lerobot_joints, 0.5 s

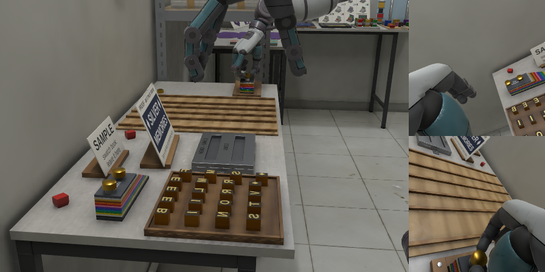R joints 98 83 -85 101 111 -46 -45, 638 -477 66, 2 0 -100, 64 77 1, 11, tips 24 34 133, 26 78 135, 9 54 93. L joints 61 95 -24 127 72 -70 50, 580 468 291, 0 0 -100, -98 -20 0, 119, tips 22 14 152, 30 -130 154, 6 -130 154. Torso joints 441. Base. Camera 545 1114 415, 14 -93 -34, -99 -15 0
{"right_j1.pos": 97.9, "right_j2.pos": 83.2, "right_j3.pos": -85.5, "right_j4.pos": 101.2, "right_j5.pos": 111.1, "right_j6.pos": -45.8, "right_j7.pos": -45.4, "right_grip.pos": 10, "right_thumb_x.pos": 24.1, "right_thumb_y.pos": 34.2, "right_thumb_z.pos": 133.4, "right_index_x.pos": 26.2, "right_index_y.pos": 77.9, "right_index_z.pos": 135.3, "right_middle_x.pos": 8.9, "right_middle_y.pos": 54.0, "right_middle_z.pos": 93.0, "left_j1.pos": 60.8, "left_j2.pos": 95.2, "left_j3.pos": -23.6, "left_j4.pos": 126.9, "left_j5.pos": 72.4, "left_j6.pos": -70.4, "left_j7.pos": 49.9, "left_grip.pos": 100, "left_thumb_x.pos": 21.6, "left_thumb_y.pos": 13.5, "left_thumb_z.pos": 151.9, "left_index_x.pos": 29.9, "left_index_y.pos": -129.7, "left_index_z.pos": 153.6, "left_middle_x.pos": 5.8, "left_middle_y.pos": -130.2, "left_middle_z.pos": 154.5, "t1.pos": 440.9, "forward.pos": 0.0, "left.pos": 0.0, "turn_left.pos": 0.0}

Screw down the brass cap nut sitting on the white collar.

{"right_j1.pos": 97.0, "right_j2.pos": 86.5, "right_j3.pos": -86.0, "right_j4.pos": 109.8, "right_j5.pos": 83.2, "right_j6.pos": -37.5, "right_j7.pos": 0.1, "right_grip.pos": 0, "right_thumb_x.pos": 25.0, "right_thumb_y.pos": 44.0, "right_thumb_z.pos": 129.7, "right_index_x.pos": 27.4, "right_index_y.pos": 70.1, "right_index_z.pos": 131.7, "right_middle_x.pos": 8.9, "right_middle_y.pos": 53.2, "right_middle_z.pos": 85.6, "left_j1.pos": 60.7, "left_j2.pos": 95.1, "left_j3.pos": -23.6, "left_j4.pos": 126.9, "left_j5.pos": 72.4, "left_j6.pos": -70.4, "left_j7.pos": 49.8, "left_grip.pos": 100, "left_thumb_x.pos": 21.6, "left_thumb_y.pos": 13.5, "left_thumb_z.pos": 151.9, "left_index_x.pos": 29.9, "left_index_y.pos": -129.7, "left_index_z.pos": 153.6, "left_middle_x.pos": 5.8, "left_middle_y.pos": -130.2, "left_middle_z.pos": 154.5, "t1.pos": 440.9, "forward.pos": 0.2, "left.pos": -0.1, "turn_left.pos": 0.0}
